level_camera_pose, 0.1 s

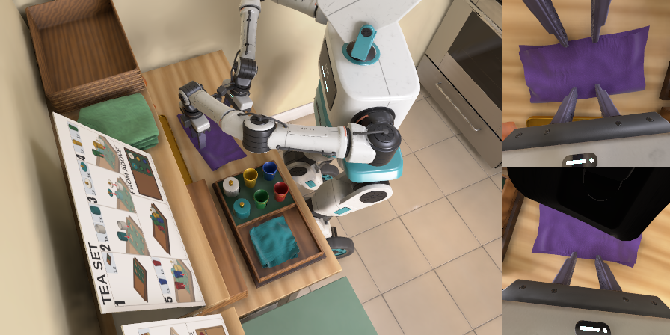R -61 1203 861, -26 95 -17, -53 0 85, 45. L -161 1216 802, 0 100 0, 54 0 -84, 45. Base. Camera 1230, 2 87 49, 100 -3 0
R485801465474595483447500585045 L460804450500600500554500416045 B500500500

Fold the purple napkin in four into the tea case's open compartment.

L459804450500600500554500416045
